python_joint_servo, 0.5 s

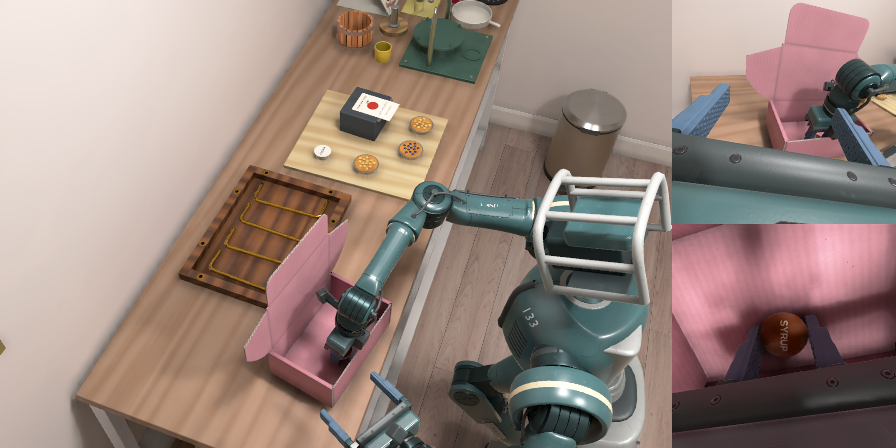R joints 98 -4 -96 70 -90 87 94, 488 86 20, 16 -5 -99, -33 -94 0, 46. L joints 12 40 34 132 -93 70 -13, 423 295 229, 80 -59 -7, -60 -80 -5, 110. Torso joints 287. Base. Camera 319 869 1436, 14 -62 -77, -97 -23 0
right.servo_j([1.704, -0.075, -1.676, 1.229, -1.571, 1.515, 1.636])
right.gripper.move(0.046)
left.servo_j([0.214, 0.691, 0.599, 2.310, -1.628, 1.217, -0.227])
left.gripper.move(0.110)
torso.move(0.287)
base.move(0.000, 0.000, 0.000)

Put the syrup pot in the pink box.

right.servo_j([1.702, -0.072, -1.682, 1.240, -1.579, 1.509, 1.644])
right.gripper.move(0.091)
left.servo_j([0.216, 0.692, 0.597, 2.309, -1.628, 1.217, -0.226])
